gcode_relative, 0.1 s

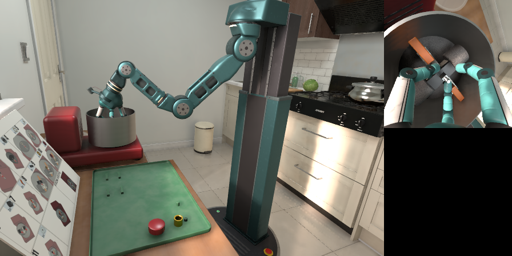R 531 -302 160, -11 -45 -89, -97 -16 20, 39, tips 0 -28 153, 24 14 152, -25 14 153. Base. Camera 824 664 445, -58 -75 -31, -80 60 4

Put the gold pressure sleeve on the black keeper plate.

G91 G1 X0.0 Y0.0 Z10.0 A0.0 B0.0 C0.0 S39.4
